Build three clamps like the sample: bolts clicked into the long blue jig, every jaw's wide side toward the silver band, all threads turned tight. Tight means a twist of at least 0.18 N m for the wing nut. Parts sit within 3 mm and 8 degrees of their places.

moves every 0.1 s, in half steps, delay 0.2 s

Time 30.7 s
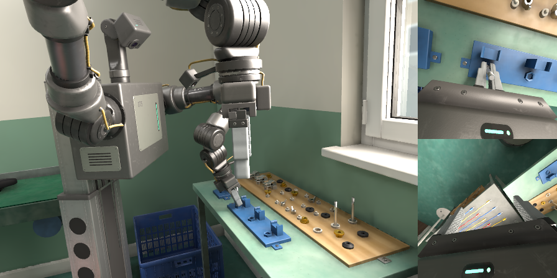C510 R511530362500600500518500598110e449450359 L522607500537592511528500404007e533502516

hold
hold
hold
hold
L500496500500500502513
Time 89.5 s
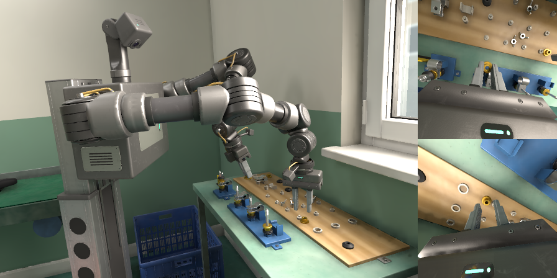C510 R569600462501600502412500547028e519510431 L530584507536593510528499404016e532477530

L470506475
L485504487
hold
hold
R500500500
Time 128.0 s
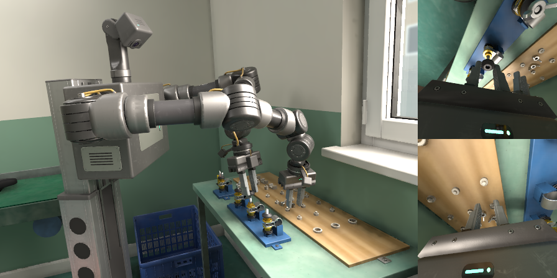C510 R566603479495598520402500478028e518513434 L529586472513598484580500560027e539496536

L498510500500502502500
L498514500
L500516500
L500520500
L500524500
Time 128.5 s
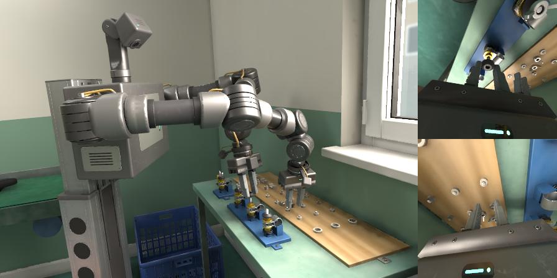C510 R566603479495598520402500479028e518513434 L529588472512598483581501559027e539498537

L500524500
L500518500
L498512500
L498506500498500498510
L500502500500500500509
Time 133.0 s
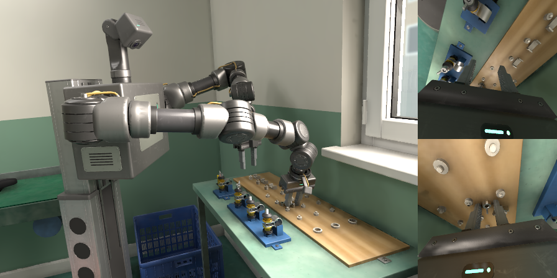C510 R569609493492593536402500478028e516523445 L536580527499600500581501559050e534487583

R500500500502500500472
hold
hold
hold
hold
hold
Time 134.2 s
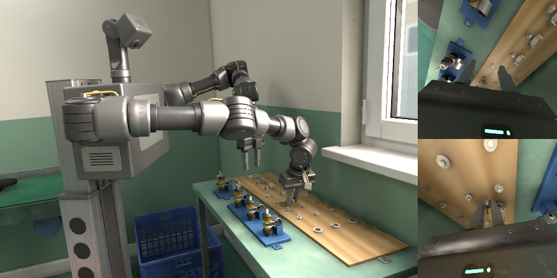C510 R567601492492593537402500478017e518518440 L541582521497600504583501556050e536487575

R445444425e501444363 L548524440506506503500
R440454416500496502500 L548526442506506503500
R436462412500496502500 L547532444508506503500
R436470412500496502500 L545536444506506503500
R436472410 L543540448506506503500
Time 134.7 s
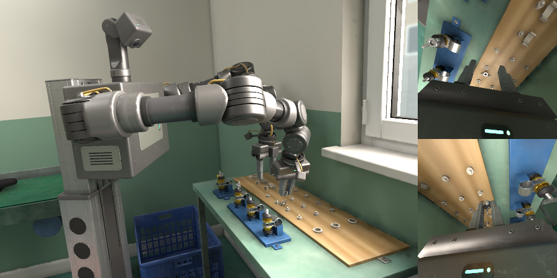C510 R556590475492593536403501476017e517506409 L552587508494599509585501552050e540492555

R434478408500496502500 L541542452506508503500
R438486412 L534542461508508503500
R443494420500496502500 L523542472508508501500
R454502435500496502500e466490435 L513536485506506501500
R464506452 L506532497506506503500e493518465
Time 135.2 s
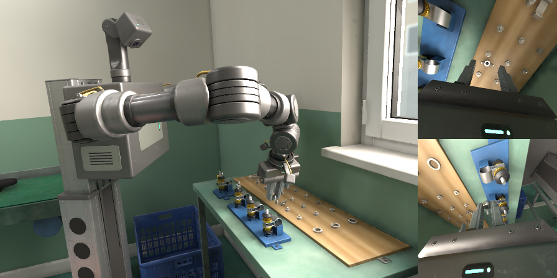C510 R541585454491593536404501473017e508503384 L560597497492598515588500547050e539501534

R477506472 L504522502e494510475
R489502487500498500500 Le497504486
R496502496
hold
hold
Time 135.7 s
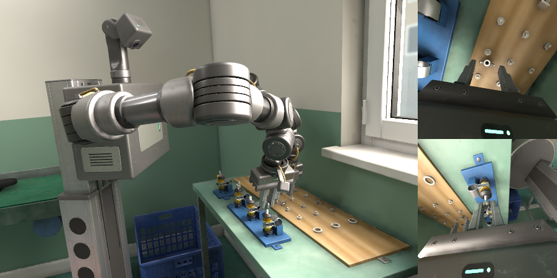C510 R536586447490593536404501471017e504502377 L561602497491598518589500545050e538504529

R500504500 L500510502502502500500
R500508500498500502500 L498520504502504500500
R500512500 L495526506
R500514500 L497524506
R500512500 L497518506
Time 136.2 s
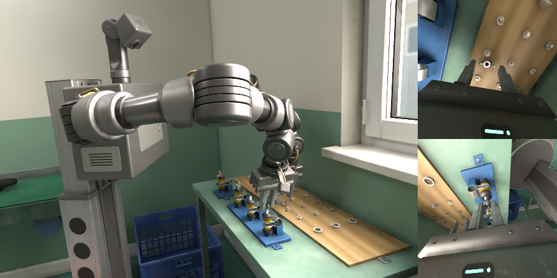C510 R536588447489593535404499471017e505502378 L561605497491598519590500543050e538506529

R500508500 L498512502
R500504500 L498508500
R500504500
hold
hold
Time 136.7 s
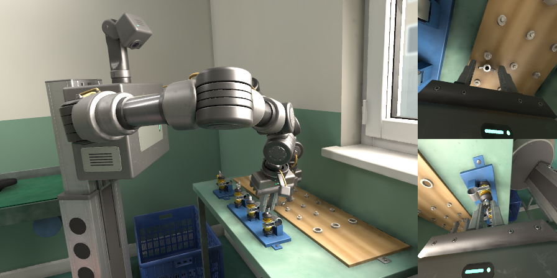C510 R536590447489593535404499471017e505504378 L561608498491598519590500543050e538508529

L500500500
R500500500500500498510 L500500500500500500460
R500500500500500498508 L500500500500500500460
L500500500500500500460
L500500500500500500490
R500488500 L500490500500500500490
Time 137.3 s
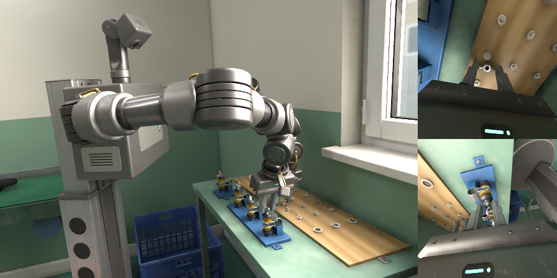C510 R536590447490593536404500471025e505504378 L561608498491598519590500543038e538508529

R498468500 L498474500500500500490
R509448495496500500526 L490450495
R528438484488500497500 L477432484
R551440473480500494500 L457424468
R570452462478500494500 L434428452e486438483
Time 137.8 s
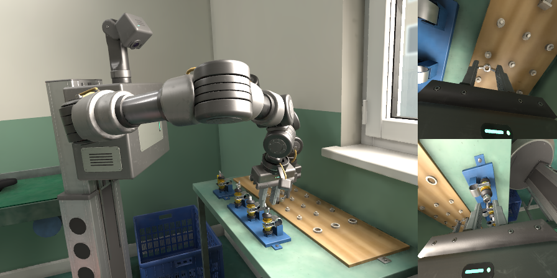C510 R538582446490594533404500471036e505498379 L559600497491598519590500543038e538502530

R582472457478500494500 L417438440e479438466
R589486454478500494500 L408446433502498500500e474446453
R580502455476500494500 L408462431e471454449
R570514462477500492500 L412474436e473468449
R551524473477500492500 L427488447e478486456
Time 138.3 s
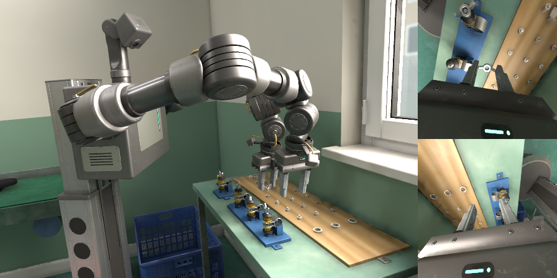C510 R557575436495599516404499471051e510489393 L540586483492598519590499544038e533489522

R532530479477500492500 L444500459e487502469
R515526487480500494500 L464508475e492506479
R507516495 L483506488
hold
hold
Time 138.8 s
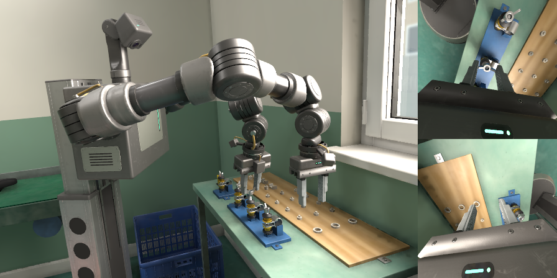C510 R564580431500600500404500471051e513490403 L528585474491598520590499544038e530488515

hold
L500504500498498502500
L500508498
L500512498
L500514500
L500512500
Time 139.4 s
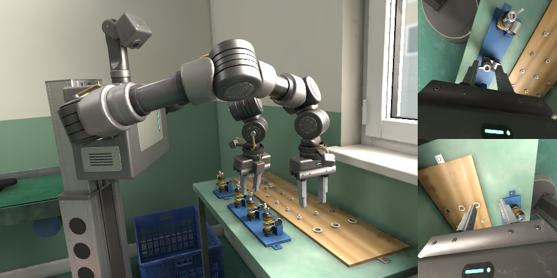C510 R564580431500600500404500471051e513491403 L528586474490598518589500545038e530489515

L500508500
L500504500
L500504500500500500510
L500502500500500500509
hold
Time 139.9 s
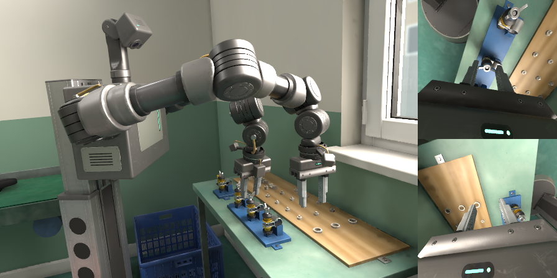C510 R564580431500600500404500471051e513491403 L528588474490598518589500545038e531490515

hold
L500496500
L500482500498510500500
L500470500496522498503
L502470500492544497500
L502480500488566497500
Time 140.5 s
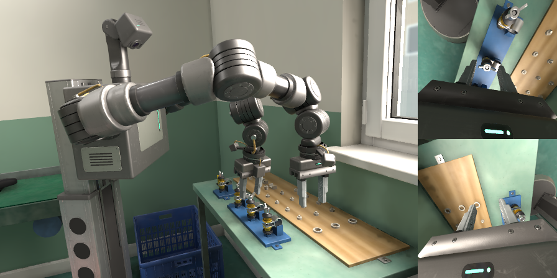C510 R564580431500600500404500471051e513491403 L528587473491598518591501541047e530488515

L504490500486578499500
L502494500486582499500e498470520
L500498498486582501500
L500502498486582503500
L498506498485582507500e506488527
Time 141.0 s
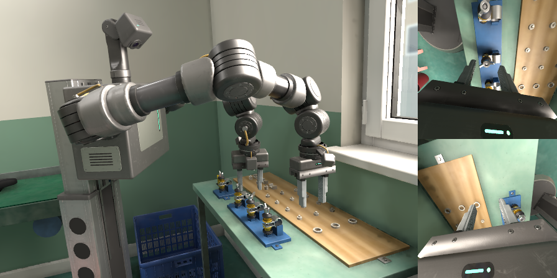C510 R564580431500600500404500471051e513491403 L529583473501599510599500486050e530481520

L498506498487576507500
L500502500491550505500
hold
L500500500500504500500
hold
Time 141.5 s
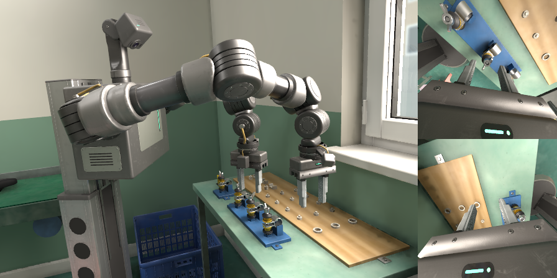C510 R564580432500600500404500471051e513491403 L529584473500600500576500435050e531479525

hold
L498514500
L498528500
L498532500
L498526500
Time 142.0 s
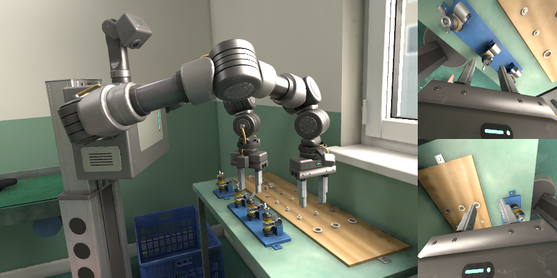C510 R564580431500600500404500471051e513491403 L528585473500600500576500435050e531481524

L498516500500502500500
L500508500
hold
hold
L500500500500500500460
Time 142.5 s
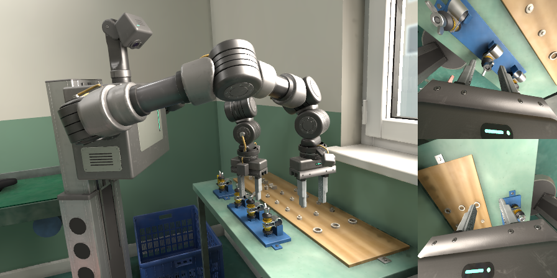C510 R564580431500600500404500471051e513491403 L528590473500600500575500434050e532484523

L500500500500500500460
L498500500500500500460
L498500500500500500464
hold
hold
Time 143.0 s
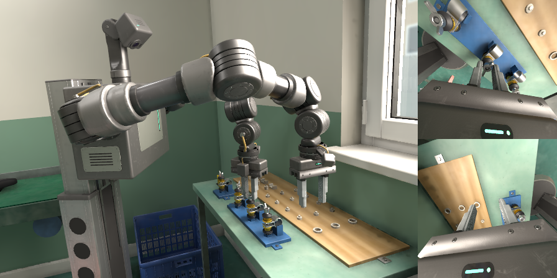C510 R564580431500600500404500471051e513491403 L528590473500600500575500434017e532484523

L500500500500506500500
L500500500500542500500
L500500500500582500500e489482487
L500502500500608500500
L500502500500614500500e493492491
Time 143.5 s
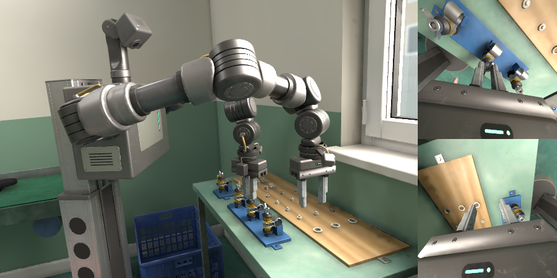C510 R564580432500600500404500471051e513491403 L528590473500600500556500417017e531482522

L500502500500614500500
L500502500500614500500e500502500
L500502500500614500500e502502500
L500502500500616500500
L500502498500616500500e502504500
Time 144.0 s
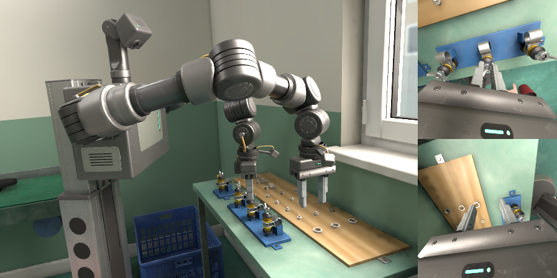C510 R564580432500600500404500471051e513491403 L528590473500600500465500406017e530481521

L500502498500616500500
L500502498500614500500e504508504
L500502498500616500500
L500502498500616500500e504504504
L500502498500616500500
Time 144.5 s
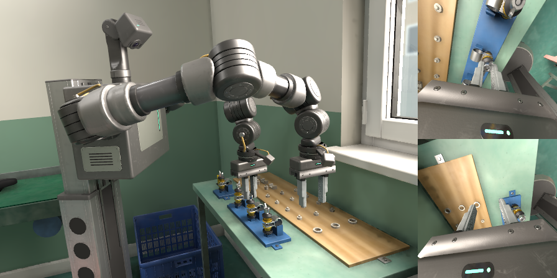C510 R564580432500600500404500471051e513491403 L528590473500600500403500475017e530481521

L500502498498614500500e498498498
L498502498500616500500e502504502
L498502498500616500500
L498502498500616502500e504506502
L498502498500616502500
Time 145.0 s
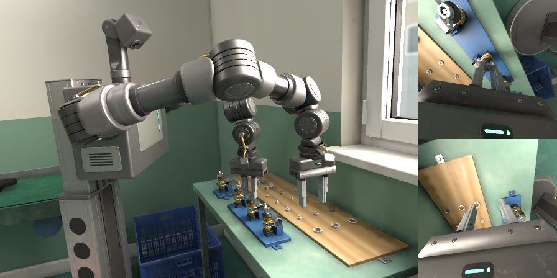C510 R564580432500600500404500471051e513491403 L528590473500600500424500565017e530481521

L498502498500614502500
L498502498500612500500
L498502500500604500500
L498502500500578500500
L498502500500550502530
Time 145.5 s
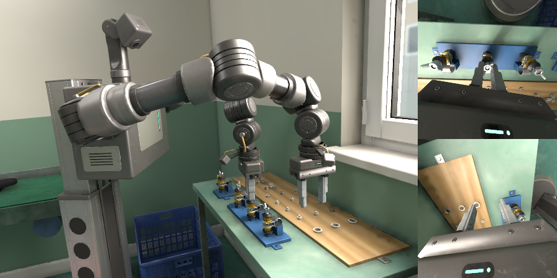C510 R564580431500600500404500471051e513491403 L529590473500600500507500600016e528478519

L498502500500522502500
L498502500500498500500
L500500498500454500500
L500498498500412500500
L500500500500384500500
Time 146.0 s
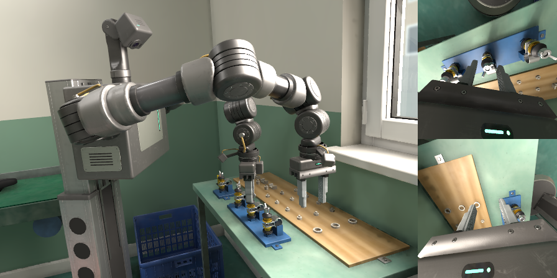C510 R564580431500600500404500471051e513491403 L528591473500600500519500598046e528478518

L500500502500378500500
L500500502500376500500
L500498500500376498500
L500500500500376498500
L500500500500376500500
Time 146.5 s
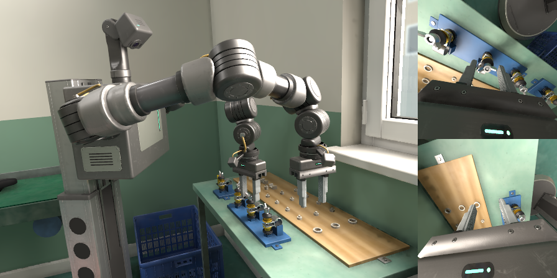C510 R564580431500600500404500471051e513491403 L528591473500600500427500569046e532484523

L500500500500376500500
L500500500500376500500e509522509
L500500500500376500500
L500500500500376500500
L500500500500376500500
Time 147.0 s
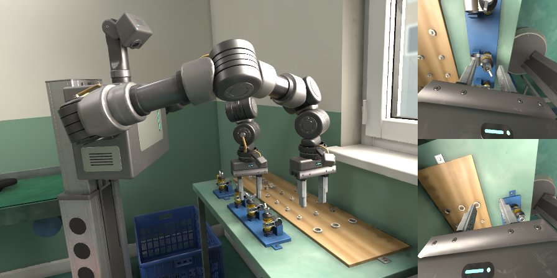C510 R564580431500600500404500471051e513491403 L528591473500600500404500472046e535490526

L500500500500376500500
L500500500500376500500e506520505
L498500500500376500500
L498498500502374498500e500504498
L498500500502374500500e498500496
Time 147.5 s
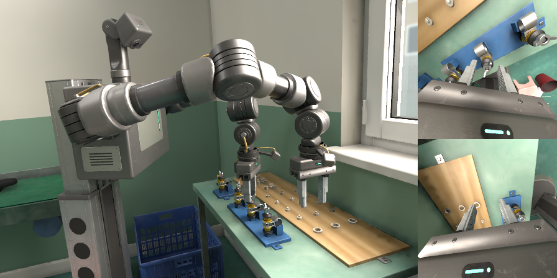C510 R564580431500600500404500471051e513490403 L528591473500600500475500403046e537496528

L500500500500374500500
L500500500500376500500e502498504
L500500502500376500500e500498500
L500498500500376500500e500500500
L498500500500374500500e500500500
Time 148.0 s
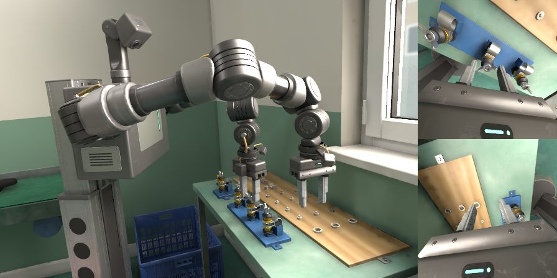C510 R564580432500600500404500471051e513491403 L528590473500600500571500429046e537496527

L500500500500374500500
L500500500500374500500e498496498
L500500500500376500500e500496502
L500498500500376500500
L498498500500380500500
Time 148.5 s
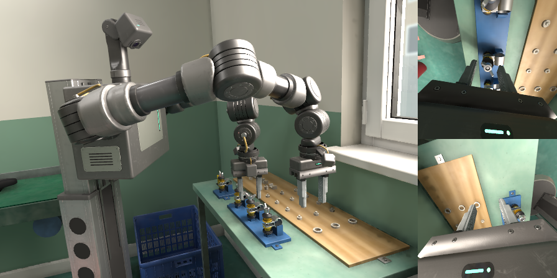C510 R564580431500600500404500471051e513491403 L528591473500600500597500525046e537496528

L500500500500408500500
L500500500500444500500
L500500500500474500500e500500500
hold
hold
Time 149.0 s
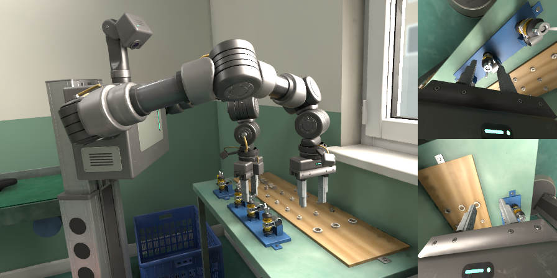C510 R564580431500600500404500471051e513491403 L528590473500600500561500579046e537500529

L500500502500502500460
L500500502500502500460
L500500500500500500460
L500500500500500500460
L500500500500500500472
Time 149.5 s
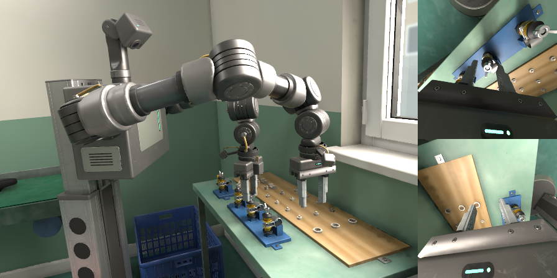C510 R564580431500600500404500471051e513491403 L528590473500600500560500580028e537499529

hold
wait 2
L498502500500546500500
L498502500500590500500
L498502500500618500500e493478489
L500502500500624500500
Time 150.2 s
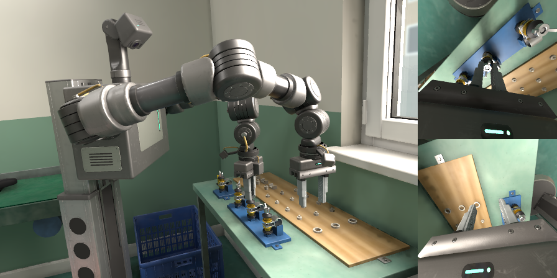C510 R564580432500600500404500471051e513491403 L528590473500600500573500568017e537498528

L500502500500624500500e491472489
L500502500500622500500
L500502500500622500500
L500502500500622500500e489474487
L500502500500624500500
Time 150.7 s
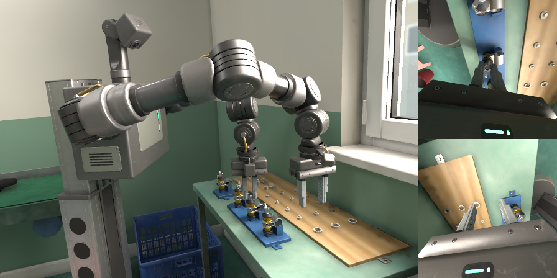C510 R564580431500600500404500471051e513491403 L528590473500600500596500474017e535492526

L498502500500624500500
L500502500500622500500
L500502500500622500500e487474485
L500502500500622500500
L500502500500622500500
